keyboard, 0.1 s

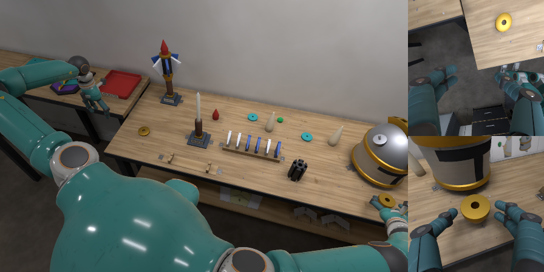R 710 895 408, 44 52 73, 85 2 -52, 67, tips 0 -43 146, 12 42 147, -12 42 147. L -451 751 765, 0 100 1, 85 0 -53, 68, tips 0 43 146, 12 -42 147, -12 -42 147. Base. Camera 948, 0 77 64, 100 0 0

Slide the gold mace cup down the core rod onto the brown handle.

R> d2 f4 w3 L> x1
